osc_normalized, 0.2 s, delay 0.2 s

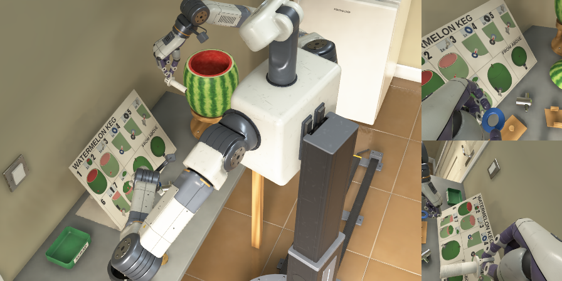R 487 -8 464, 6 -1 -100, 43 90 2, 0, tips 15 39 124, 22 53 126, 6 45 63, -10 43 55, -22 42 50. L 384 206 174, -6 -34 -94, -98 18 0, 20, tips 17 -22 107, 17 -70 108, 6 -44 67, -10 -42 60, -22 -40 54. Base. Camera -595 981 1593, 48 -52 -70, -76 -64 -5

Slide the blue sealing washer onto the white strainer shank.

[0.000, 0.000, 0.000, 0.000, 0.000, 0.000, 1.00, 0.000, 0.000, 0.000, 0.000, 0.000, 0.000, 0.000, 0.000, 0.000, 0.000, 0.000, 0.000, 0.000, 0.000, 0.000, 0.000, 0.000, 0.000, 0.000, 0.000, 0.000, 0.65, 0.000, 0.000, 0.000, 0.000, 0.000, 0.000, 0.000, 0.000, 0.000, 0.000, 0.000, 0.000, 0.000, 0.000, 0.000, 0.048, -0.193, 0.056]
